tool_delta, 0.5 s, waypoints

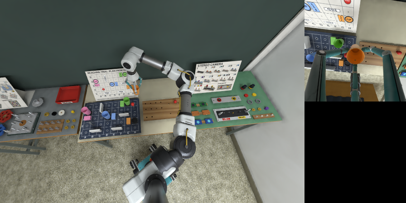R -134 782 521, 0 100 1, 96 0 -30, 47, tips 0 -30 199, 27 15 199, -25 14 199. Base. Head -36 62. Camera 1029, 0 89 46, 100 0 0

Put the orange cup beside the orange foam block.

R345523549500499483485t500509498i486492496m513494497 B500500500 E501500
